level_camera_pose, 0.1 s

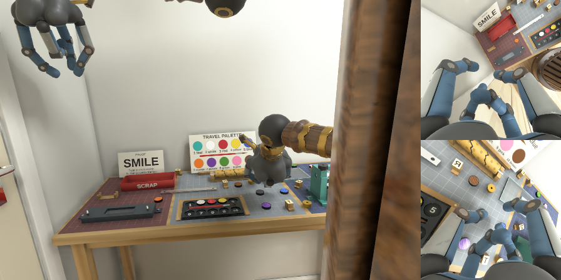R 171 342 722, 7 76 64, 99 1 -12, 30, tips 0 -22 179, 50 0 179, 0 27 178, 26 0 113. L -359 -46 596, -10 92 37, 96 0 26, 30, tips 0 22 179, 50 0 179, 0 -27 179, 26 0 114. Camera 402, -1 25 97, 100 6 0
R543585430507576564599501488030t500500500i500500500m500500500r500500500 L410488399490592537596500526030t500500500i500500500m500500500r500500500

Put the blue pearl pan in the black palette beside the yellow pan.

R550586432518576562596499473030 L410488399490592537596500526029t500500501
